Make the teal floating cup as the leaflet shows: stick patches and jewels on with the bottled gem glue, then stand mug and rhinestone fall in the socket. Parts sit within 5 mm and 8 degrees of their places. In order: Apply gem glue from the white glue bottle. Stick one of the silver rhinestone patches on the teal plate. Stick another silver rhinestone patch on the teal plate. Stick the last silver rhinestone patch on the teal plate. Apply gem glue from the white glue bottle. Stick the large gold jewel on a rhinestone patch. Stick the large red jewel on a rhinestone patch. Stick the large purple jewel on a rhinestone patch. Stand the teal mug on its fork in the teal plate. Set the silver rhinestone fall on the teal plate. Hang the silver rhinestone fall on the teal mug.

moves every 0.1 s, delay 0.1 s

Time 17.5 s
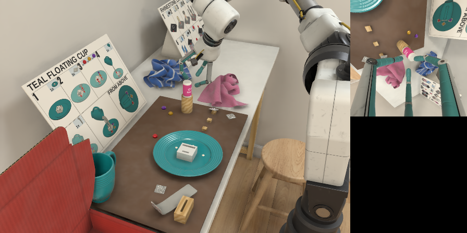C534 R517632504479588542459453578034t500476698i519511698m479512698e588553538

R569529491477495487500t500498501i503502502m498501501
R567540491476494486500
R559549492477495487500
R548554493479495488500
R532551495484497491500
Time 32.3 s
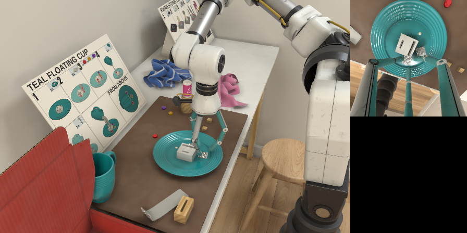C534 R520659444499600499549501587034t500477700i520512699m480512699e551549519

R517480568492497504500t500499500e604526562
R520486577491497504500e616539557
R521491580491497504500e619548545
R521494581491497504500e615554530
R521498580491496504500e608555517
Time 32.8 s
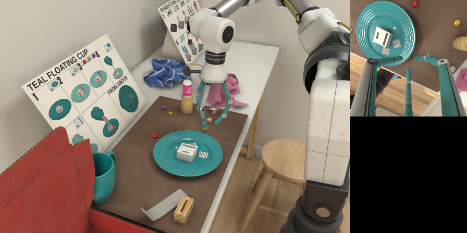C534 R526651466495599489546512588039t500474700i522513699m478513699e590559540

R521502580491496504500e596556506
R520508577491497504500e581553497
R519515570492497504500
R514522551494498503500
R509525530
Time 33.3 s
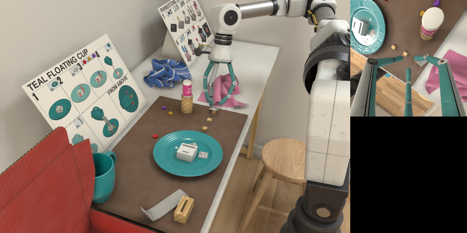C534 R534652500489596474541528587039t500474700i522513699m478513699e627580543

R504520512
hold
hold
R500500499
hold
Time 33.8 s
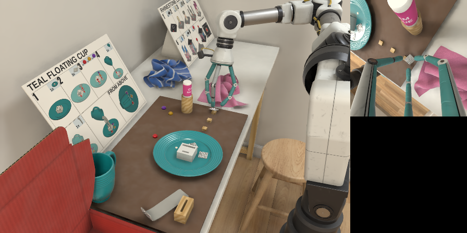C534 R536659508488595471539531587039t500474700i522513699m478513699e633585542

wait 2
R501505499500499500500
R501511499
R501514498501499500500
R500512497
R500507497
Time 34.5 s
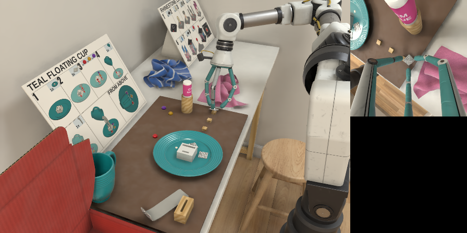C534 R536662508488595471539531587039t500474700i522513699m478513699e632585542

R500503498
hold
Rt500503500i498499500m502499500
Rt500509500i493497500m507497500
Rt500502500i498499500m503499500
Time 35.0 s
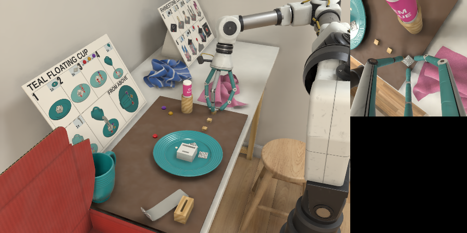C534 R536664507488595472538530587036t500476700i521512699m479512699e632585542

Rt500506498i492496498m508496498
Rt500506498i492496498m509495498
Ri492496498m508496498
Ri494497499
Ri494497499
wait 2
R501497499
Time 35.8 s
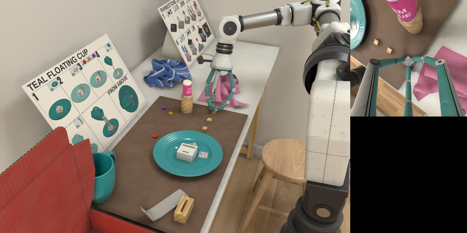C534 R536664507488595472538530587025t500481699i516509699m483509699e632585542

R501492500
R501483500
R499472498501499500500t500506499i493497498m508495498
R492459488503498499500
R484449475506497498500
